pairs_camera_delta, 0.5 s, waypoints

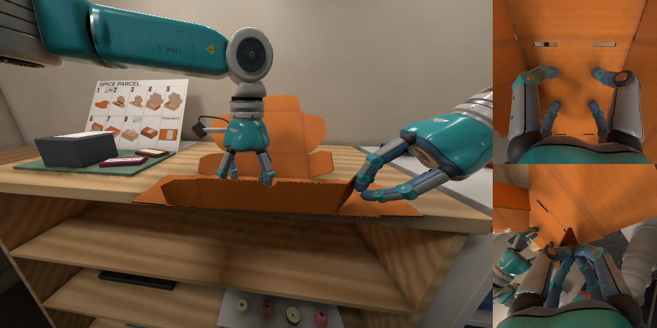R 182 38 247, -65 62 44, -14 47 -87, 5, tips 0 -9 123, 9 0 123, 0 9 123, -9 0 123. L 1 40 328, 0 94 34, -64 -26 72, 69, tips 0 40 123, 40 0 123, 0 -43 123, -42 0 123. Base. Camera 163, 0 -94 -33

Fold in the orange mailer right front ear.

R: position x=-45 y=-11 z=+19 rotation rx=-11.9 ry=-6.9 rz=+3.9 grip=-1 thumb thumb_x=+0 thumb_y=+0 thumb_z=+0 index index_x=+0 index_y=+0 index_z=+0 middle middle_x=+0 middle_y=-1 middle_z=+0 ring ring_x=-1 ring_y=+0 ring_z=+1 | L: position x=-1 y=+7 z=+2 rotation rx=+0.1 ry=+0.1 rz=+0.0 grip=-1 thumb thumb_x=+0 thumb_y=+0 thumb_z=+0 index index_x=-1 index_y=+0 index_z=+1 middle middle_x=+0 middle_y=+1 middle_z=+1 ring ring_x=+2 ring_y=+0 ring_z=+0 | base forward=+0 left=+0 turn_left=+0.0
